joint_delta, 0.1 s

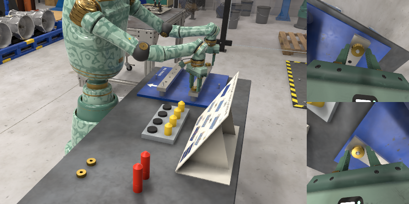R joints 68 2 -57 53 84 -114 -152, 587 -54 89, 0 -1 -100, -77 63 -1, 45. L joints 55 25 -22 61 78 -125 152, 592 357 89, 0 0 -100, 97 23 0, 45. Torso joints 290. Base. Camera 813 -1509 713, -26 86 -44, 95 31 3

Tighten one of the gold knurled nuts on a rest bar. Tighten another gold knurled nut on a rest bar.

R500501500502502498480500 L499500501504498499518500 B500500500
